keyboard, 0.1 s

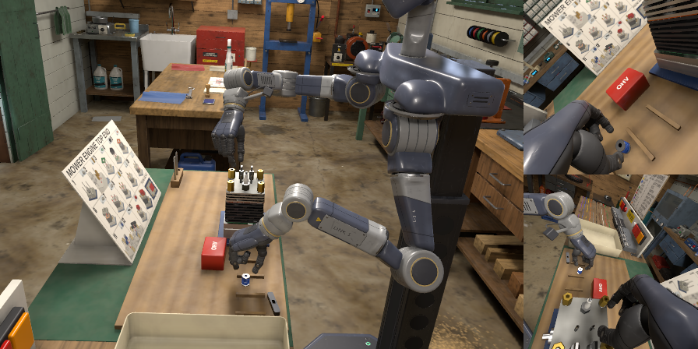R -43 481 1169, 20 98 -9, -41 0 -91, 17, tips 15 25 124, 16 70 126, 7 43 73, -10 40 65, -21 39 58. L -2 658 912, 0 100 1, 97 0 -24, 19, tips 14 -24 124, 15 -72 125, 6 -44 74, -10 -40 66, -21 -39 60. Base. Camera 722, 2 41 91, 100 -6 0

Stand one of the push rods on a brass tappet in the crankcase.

R> a16 f5 w21 e4 j1 x1 index -1 -1 0
